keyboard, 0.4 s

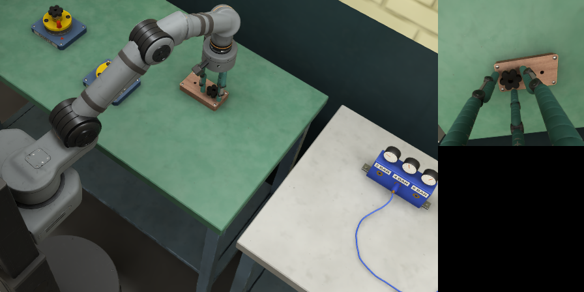R 112 1350 1100, -1 100 0, -100 -1 4, 53. Base. Camera 1401, 8 83 55, 100 -9 0

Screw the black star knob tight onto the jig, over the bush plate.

> s1 x53
